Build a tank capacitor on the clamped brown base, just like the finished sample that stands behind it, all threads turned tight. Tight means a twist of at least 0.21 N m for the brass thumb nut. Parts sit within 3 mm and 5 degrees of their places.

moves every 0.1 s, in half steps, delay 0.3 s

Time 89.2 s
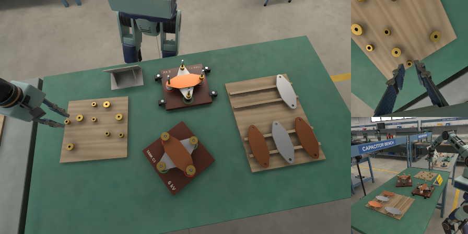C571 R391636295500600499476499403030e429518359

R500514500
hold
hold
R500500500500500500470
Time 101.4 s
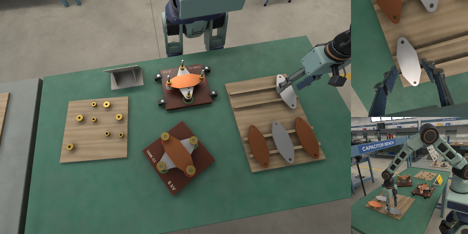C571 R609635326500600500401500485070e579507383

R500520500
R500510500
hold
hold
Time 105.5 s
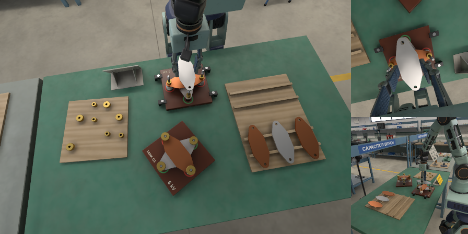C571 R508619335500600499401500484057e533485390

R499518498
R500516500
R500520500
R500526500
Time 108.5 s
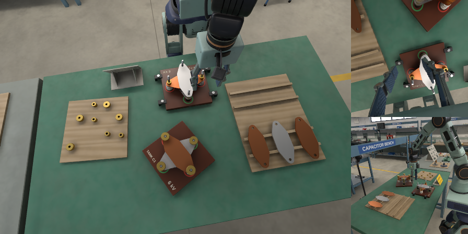C571 R529614314500600500401500484070e545491380

R574502426500502500500
R576502425
R576504425
R577510426
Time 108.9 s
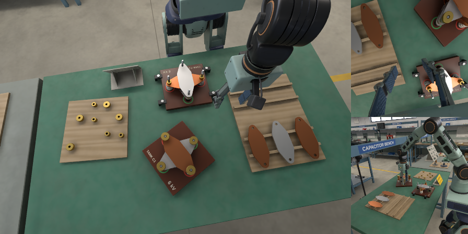C571 R546614297500600500401500484070e553500371

R574522429
R563546437
R550566450
R530574467
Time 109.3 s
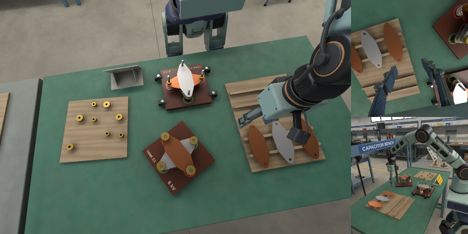C571 R561615283499600501401500485070e558509362

R512570483e515544481
R502550496e511522491
R500532500
R497514500
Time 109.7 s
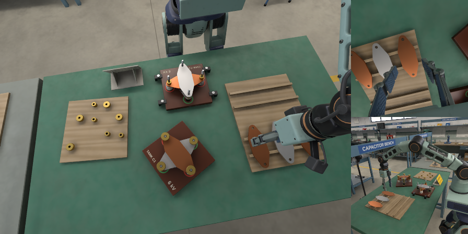C571 R573629272499600501401500485070e564528351

hold
hold
R500500500
hold
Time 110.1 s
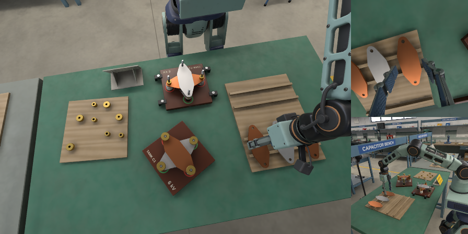C571 R573635271500600500401500485070e564529351

R499506498
R500514497
R500522497500498500500
R499522498
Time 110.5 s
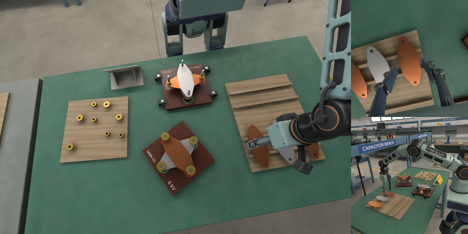C571 R573636271500600500401500485070e564529350

R500516500
hold
hold
R500500500
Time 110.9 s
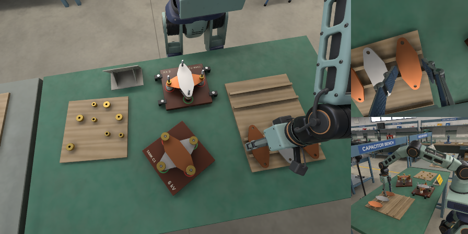C571 R573640271500600500401500484070e564532349

hold
R500500500500500500460
R500500500500500500460
R500500500500500500460
R500500500500500500460
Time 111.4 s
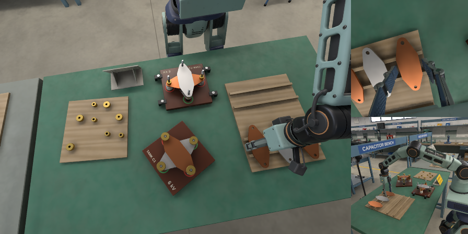C571 R573640271500600500401500484067e564532349

R500500500500500500490
R500500500500500500490
R500492500500500500490
R500478500
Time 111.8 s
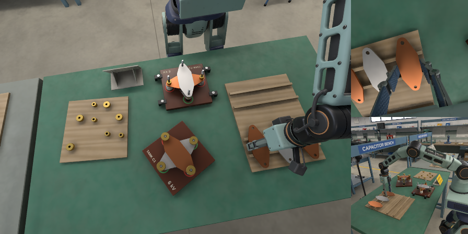C571 R573640271500600500401500484058e564532349

R498452501498506501500
R495424506500514500500
R482408519500526500500
R463410534500540500500
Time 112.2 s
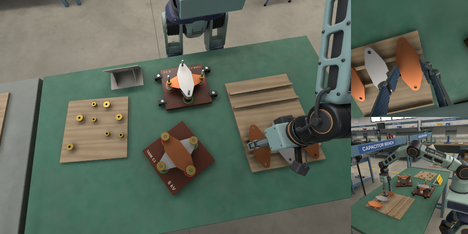C571 R573635271500600500401500486057e564529351

R449428552500548500500
R434454565500550500500
R425476573503550500500
R423490577503550500500e490452546
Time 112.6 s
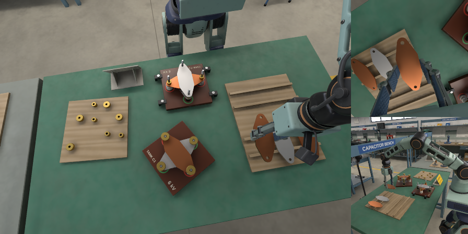C571 R567619276500600499400500509057e563518357

R424496575501550502500e491458544
R423498577501550502500e484462542
R423498577503550500500
R421498578503550500500
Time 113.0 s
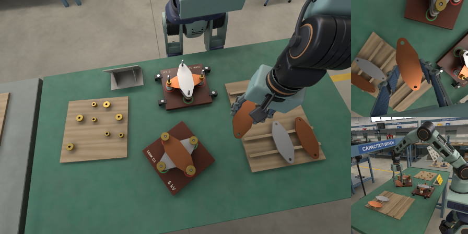C571 R551614292501600499411501545057e559504369

R423498577501548502500
R423498577501550502500
R423498577501550502500
R423498577500550500500
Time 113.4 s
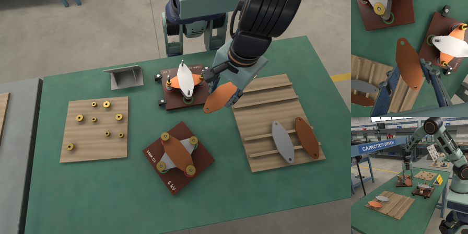C571 R532614311500600499438501578057e553494380

R429500572500546500500
R437502563503540500500e487488515
R454506545503528500500
R475512524501512502500
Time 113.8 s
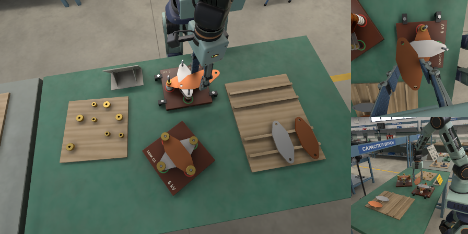C571 R517614326501600498467502595057e548489386

R487512510
R495506504501500502500
hold
hold
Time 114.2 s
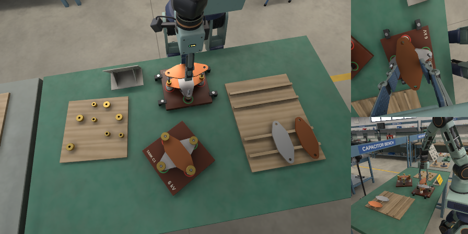C571 R508617334500600499484501599057e545487388

R502506499
R502514499
R500516500
R500514500
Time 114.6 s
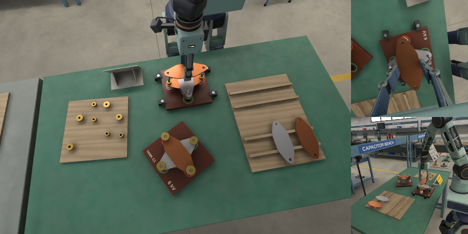C571 R508617334500600500484500599057e545487387

R500518500
R500524500499500498500
R500532500
R501534502
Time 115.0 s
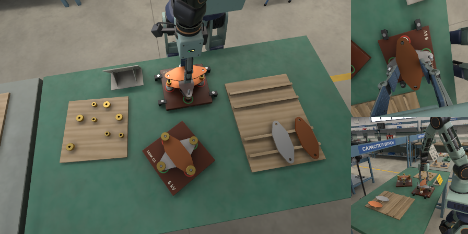C571 R508622334500600500484500599057e546489383

R500526500
R500514500500500500500
R500504500
hold
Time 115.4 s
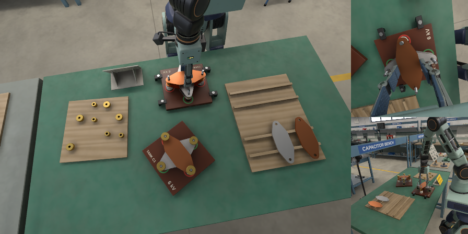C571 R508628334501600500484501599057e545492379

hold
R500500500500500500510
hold
hold
hold
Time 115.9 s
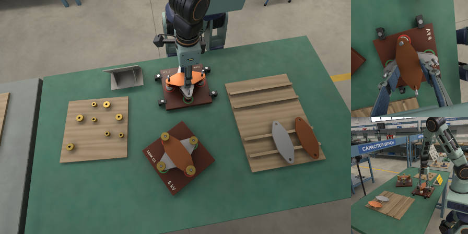C571 R508629334501600499484501599057e545493377

hold
hold
R500486500
R500468500
R495442496
